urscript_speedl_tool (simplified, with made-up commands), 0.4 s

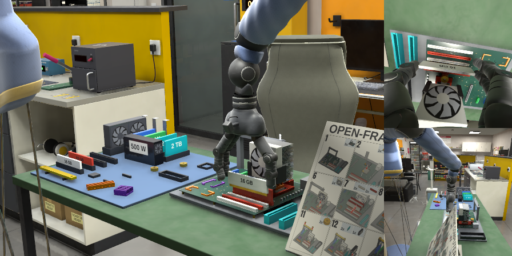R 116 479 1440, -1 100 -2, -75 1 66, 125, tips 0 -77 176, 15 67 178, -15 74 177. Base. Camera 577, -1 24 97, 100 4 0

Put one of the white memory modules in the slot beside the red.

speedl(in_tool([-0.003, 0.006, 0.027, 0.16, 0.02, 0.00]), a=5)
rq_move(71)
set_thumb([0.000, 0.003, 0.000])
set_index([0.000, -0.003, 0.000])
set_middle([0.000, -0.003, 0.000])
set_base([0.000, 0.000, -0.003])
